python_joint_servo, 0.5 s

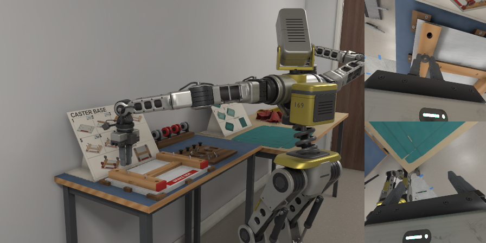R joints 23 110 0 114 -63 103 -157, 292 -408 319, 0 0 -100, 0 -100 0, 110. L joints 86 100 -98 59 97 -80 -19, 215 722 92, 0 0 -100, 39 -92 0, 22. Torso joints 397. Base. Camera -991 1247 506, 82 -53 -19, -54 -84 0
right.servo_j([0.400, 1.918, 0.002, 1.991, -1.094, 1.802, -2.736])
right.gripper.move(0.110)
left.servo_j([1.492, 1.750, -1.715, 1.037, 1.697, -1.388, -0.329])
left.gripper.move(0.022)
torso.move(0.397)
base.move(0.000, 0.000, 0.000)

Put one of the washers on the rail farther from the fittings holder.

left.servo_j([1.468, 1.750, -1.779, 1.044, 1.746, -1.315, -0.333])
left.gripper.move(0.000)
